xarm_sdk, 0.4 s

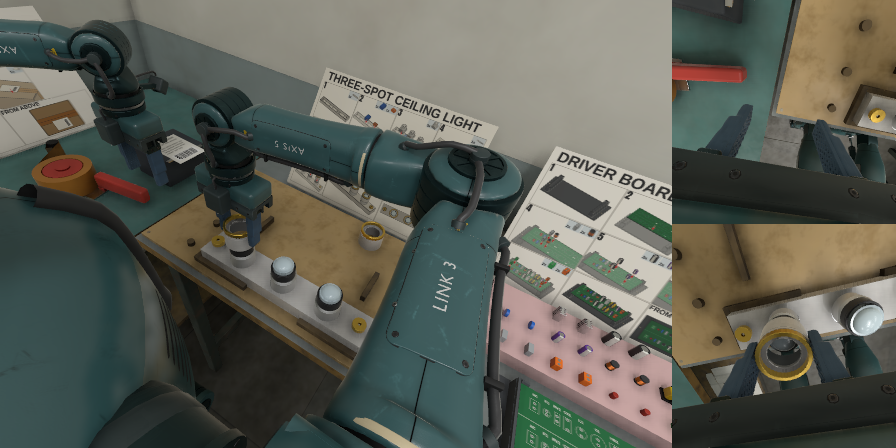R 355 94 108, 0 0 -100, 0 -100 0, 53. L 355 319 132, 0 0 -100, -1 -100 0, 68. Base. Camera 87 -194 512, 66 28 -70, 49 -86 13
right.set_servo_cartesian([354.9, 93.8, 108.2, 179.9, -0.1, -0.2])
right.set_gripper_position(407)
left.set_servo_cartesian([354.8, 319.2, 131.6, -179.9, -0.3, -0.6])
left.set_gripper_position(528)
base.move(0.0, 0.0, 0.0)

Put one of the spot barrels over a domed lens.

right.set_servo_cartesian([354.9, 93.7, 98.3, 179.9, 0.0, -0.2])
right.set_gripper_position(331)
left.set_servo_cartesian([354.7, 319.2, 131.7, -179.9, -0.3, -0.6])
base.move(-0.2, 0.0, 0.0)
